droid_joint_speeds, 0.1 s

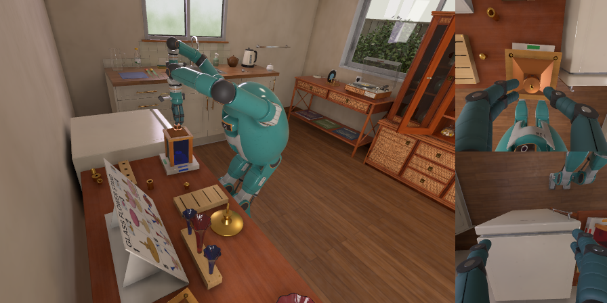R joints 101 119 -45 115 123 -111 -58, 324 -415 330, 0 0 -100, 0 100 0, 126, tips 0 -75 146, 12 74 147, -12 74 147. L joints 136 42 -83 90 -64 92 -17, 455 -8 264, -1 1 -100, -7 -100 -1, 39, tips 0 29 145, 12 -27 146, -12 -28 147. Torso joints 405. Base. Camera 818 1030 737, -47 -72 -51, -86 51 8

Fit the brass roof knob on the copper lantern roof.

[0.00, -0.01, 0.00, 0.01, 0.00, 0.00, 0.02, 0.00, 0.000, 0.000, 0.000, 0.000, 0.000, 0.000, 0.000, 0.000, 0.000, 0.08, 0.46, -0.04, 0.13, 0.12, 0.14, -0.13, 0.69, 0.000, 0.000, 0.000, 0.000, 0.000, 0.000, 0.000, 0.000, 0.000, 0.003, 0.000, 0.000, 0.00]
